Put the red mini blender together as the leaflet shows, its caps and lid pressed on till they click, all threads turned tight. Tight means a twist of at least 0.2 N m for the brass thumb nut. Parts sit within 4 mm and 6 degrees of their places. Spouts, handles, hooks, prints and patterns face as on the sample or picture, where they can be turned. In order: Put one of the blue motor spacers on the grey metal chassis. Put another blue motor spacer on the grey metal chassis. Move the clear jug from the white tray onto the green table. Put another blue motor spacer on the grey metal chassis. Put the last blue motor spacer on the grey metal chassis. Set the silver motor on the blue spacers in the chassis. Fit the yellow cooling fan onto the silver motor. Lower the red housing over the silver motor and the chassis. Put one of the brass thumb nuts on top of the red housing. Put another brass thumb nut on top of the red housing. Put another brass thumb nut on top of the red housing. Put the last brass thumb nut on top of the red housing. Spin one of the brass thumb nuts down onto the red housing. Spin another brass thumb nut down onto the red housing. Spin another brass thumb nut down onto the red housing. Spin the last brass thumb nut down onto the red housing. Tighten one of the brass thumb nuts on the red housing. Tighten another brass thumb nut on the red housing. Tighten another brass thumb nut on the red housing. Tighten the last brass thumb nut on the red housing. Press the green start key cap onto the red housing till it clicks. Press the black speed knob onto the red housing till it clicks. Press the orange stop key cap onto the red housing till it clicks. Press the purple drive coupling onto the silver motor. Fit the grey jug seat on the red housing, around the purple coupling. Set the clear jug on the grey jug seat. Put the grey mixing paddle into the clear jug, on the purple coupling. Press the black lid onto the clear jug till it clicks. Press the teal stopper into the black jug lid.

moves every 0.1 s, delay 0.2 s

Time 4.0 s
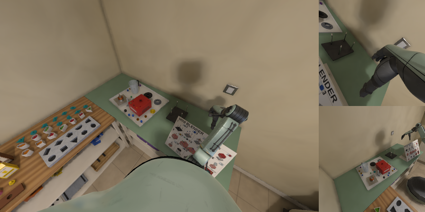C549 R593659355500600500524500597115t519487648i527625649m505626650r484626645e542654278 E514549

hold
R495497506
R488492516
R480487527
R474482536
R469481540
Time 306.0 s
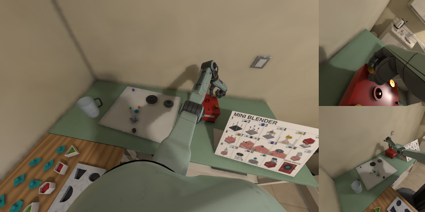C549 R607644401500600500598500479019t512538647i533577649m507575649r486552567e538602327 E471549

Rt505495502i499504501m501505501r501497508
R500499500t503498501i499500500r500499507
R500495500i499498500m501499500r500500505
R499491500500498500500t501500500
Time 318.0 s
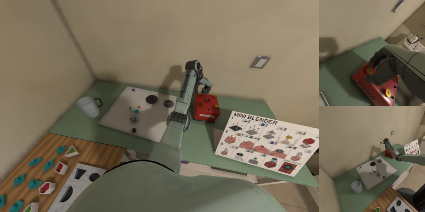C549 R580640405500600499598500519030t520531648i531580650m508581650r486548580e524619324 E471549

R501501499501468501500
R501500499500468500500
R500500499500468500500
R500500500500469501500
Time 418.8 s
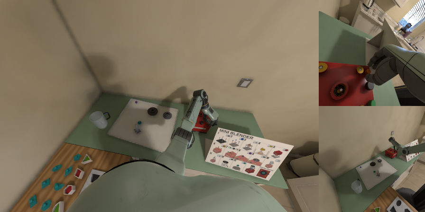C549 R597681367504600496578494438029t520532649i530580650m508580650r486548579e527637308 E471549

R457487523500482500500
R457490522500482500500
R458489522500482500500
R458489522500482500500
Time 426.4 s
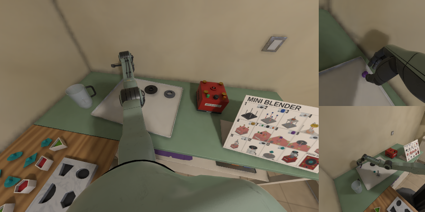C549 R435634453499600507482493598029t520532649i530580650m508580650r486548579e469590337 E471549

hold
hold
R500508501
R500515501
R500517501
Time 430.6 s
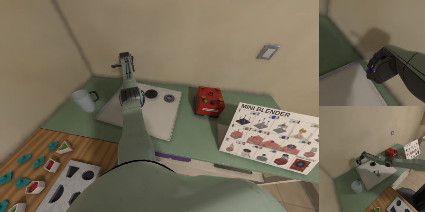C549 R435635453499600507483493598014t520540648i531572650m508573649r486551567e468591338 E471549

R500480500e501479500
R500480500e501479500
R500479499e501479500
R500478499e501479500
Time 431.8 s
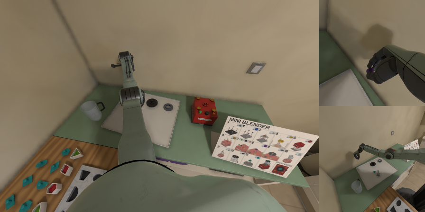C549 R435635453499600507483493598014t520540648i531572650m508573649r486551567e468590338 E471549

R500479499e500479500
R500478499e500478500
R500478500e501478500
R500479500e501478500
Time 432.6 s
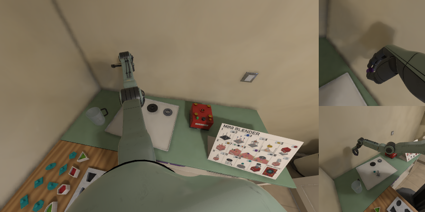C549 R435635453499600507483493598014t520540648i531572650m508573649r486551567e468591338 E471549

R500481500e501480500
R500485500e501481500
R500489500e501485500
R500493500e501492500
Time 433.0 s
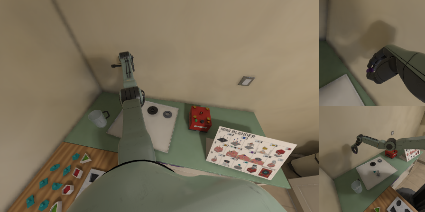C549 R435636453499600507483493598014t520540648i531572650m508573649r486551567e468591338 E471549

hold
hold
R510501496500501500500
R521504491500502500500
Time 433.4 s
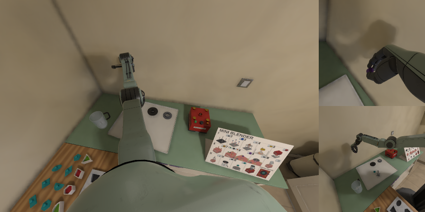C549 R435637453499600507483493598014t520540648i531572650m508573649r486551567e468590338 E471549

R530508487500503501500
R535508485500503501500
R540510484499504500500
R544511482499504499500
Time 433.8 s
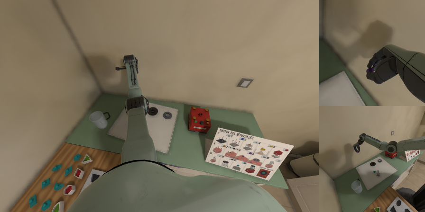C549 R445639449498600508486492599014t520540648i531572650m508573649r486551567e473602335 E471549

R547512481499504500500
R548512480499505500500
R549511480499505500500
R549512480499505500500
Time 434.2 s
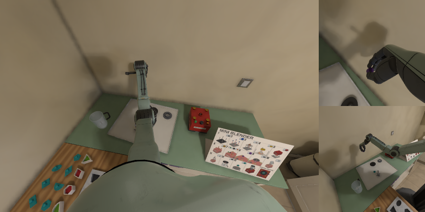C549 R465644441499600508492492599014t520540648i531572650m508573649r486551567e482618329 E471549

R548513480499505499500
R548512480499505499500
R548512480499505500500
R549512480500505500500
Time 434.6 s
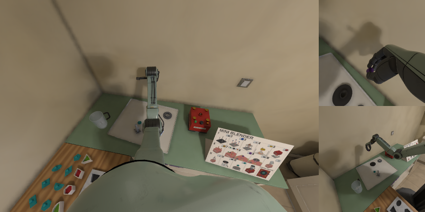C549 R485649432500600507499493600014t520540648i531572650m508573649r486551567e491630322 E471549

R548512480499504500500
R547512481499504500500
R547511481500505499500
R547512481500505499500
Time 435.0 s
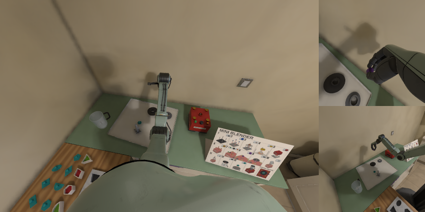C549 R507654424500600507506493600014t520540648i531572650m508573649r486551567e501638314 E471549

R548511481499505500500
R548511480499505500500
R548512480500505500500
R547512481500505499500
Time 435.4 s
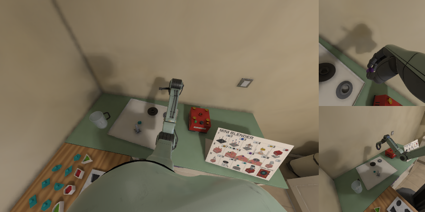C549 R528659415500600507514493599014t520540648i531572650m508573649r486551567e509643307 E471549

R547512481499505499500
R547512480499505500500
R548511480500505500500
R548511481500505499500
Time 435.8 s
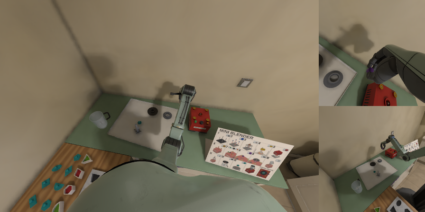C549 R549665407501600507521493597014t520540648i531572650m508573649r486551567e517646301 E471549

R547512481500504499500
R547512480500504500500
R547511480500505500500
R546511481500505499500
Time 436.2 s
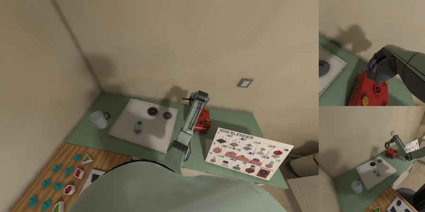C549 R570670398502600507528493596014t520540648i531572650m508573649r486551567e525648296 E471549

R540513483500504499500
R526515489500503500500
R513515495
R504509498
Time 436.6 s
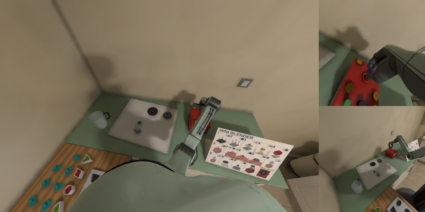C549 R589676390502600506534493594014t520540648i531572650m508573649r486551567e532647292 E471549

hold
hold
hold
R500506499
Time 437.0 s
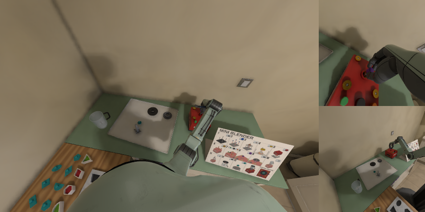C549 R591679390502600506535493594014t520540648i531572650m508573649r486551567e533647291 E471549

R500512498500501499500
R500512498t503521493i497487495m499489495
R500509500
R500508500
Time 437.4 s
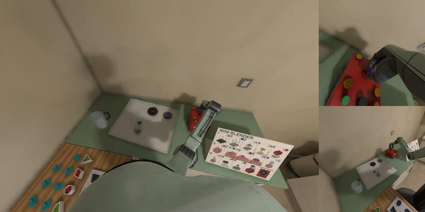C549 R591682389503600506535493593014t520540648i531572650m508573649r486551567e532648290 E471549

R500507500
hold
hold
Rt500521493m500491496
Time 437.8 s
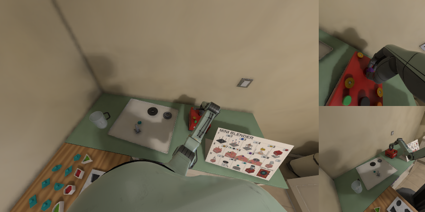C549 R591685389503600507535493593014t521539648i530572650m508572649r486551567e532649289 E471549

hold
R500502500
R500506500
R500509500
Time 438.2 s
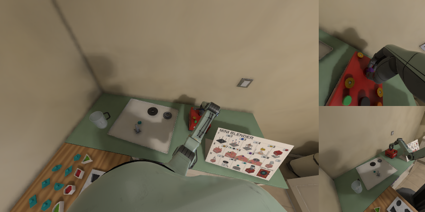C549 R591685389503600507535493593014t521539648i530572650m508572649r486551567e532649289 E471549

R500509499
hold
hold
R501503500t500517495i499490497m500493498
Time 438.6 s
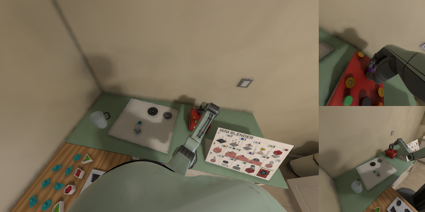C549 R591686390503600507535492593014t521539648i530572650m508572648r486551567e532649290 E471549

R501500500t500507498i500496499m500497499
R500496500500500500500t500499500i499500500m500500499
R500491499501500500500i499501500m500501500
R500487499
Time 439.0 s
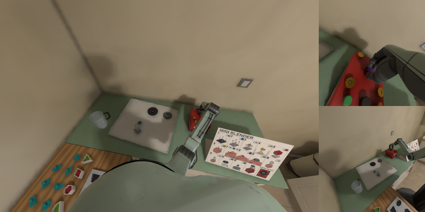C549 R591686389503600507535493593015t521538649i531572650m508572649r486551567e532649289 E471549

R499487499501500500500t500500499i500501500m500501500
R499492499t500498500i500503500m500503500r500500501
Rt499497500i501504500r500498506
Rm500503501r500497508
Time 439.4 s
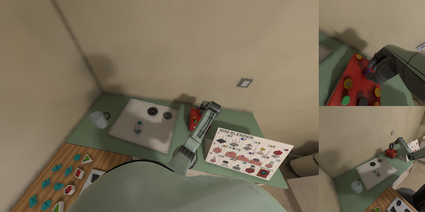C549 R591681389503600508535491593018t521537648i530574650m508574649r486551567e532649289 E471549

Rm500502501r500497508
Rt499502500i500498500m500500501r500499507
Rt499505500i500495500m500496500r500500505
Rm500495500
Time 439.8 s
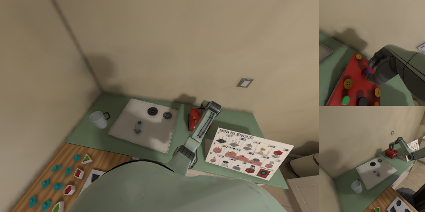C549 R591681389503600508535492593023t520535648i531577650m508577650r487548577e532649289 E471549

Rt500504500i500495500m500495500
Rt500504500i500495500m500495500
Rt500504500i500495500m500495500
Rt500504500i500495500m500495500
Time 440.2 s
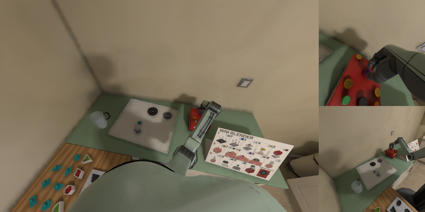C549 R591681389503600508535492593011t519540649i531570650m508571650r486548580e532649289 E471549

Rt500504500i500495500m500495500
Rt500504500i500495500m500495500
Rt500504500i500496500m500496500
R500501500t500504500m500497500
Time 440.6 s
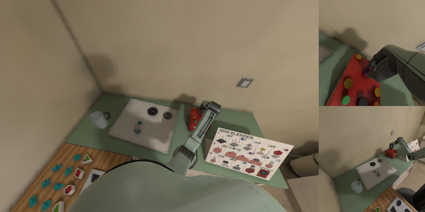C549 R591681389503600508535491593001t519545649i531565650m508565650r486548580e532649289 E471549

R500503500t500501500m500499500
R500506500t501512496i498493497m500494497r500500498
R500508500t503528488i496486494m499486493r500500496
R500511499t506542476i494478489m498479487
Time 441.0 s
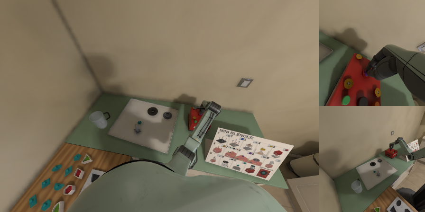C549 R591682389503600508535491593000t520548649i531562650m508562650r486548580e532649289 E471549

R500513500t507544474i494477489m497479487r500500496
R500516501i494478489r500500497
R500519501r500500497
R500518501r500501497
